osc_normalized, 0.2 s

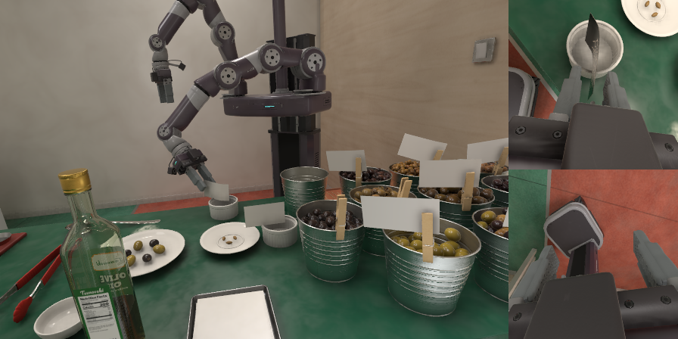R 306 -359 343, -1 1 -100, -34 -94 0, 94. L 497 49 86, 3 73 -69, 100 -2 1, 30. Camera 1052 690 376, -75 -60 -29, -61 79 -7

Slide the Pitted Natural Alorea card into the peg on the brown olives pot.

[0.000, 0.000, 0.000, 0.000, 0.000, 0.000, -1.00, 0.001, 0.066, -0.060, 0.003, 0.004, 0.002, 0.36]
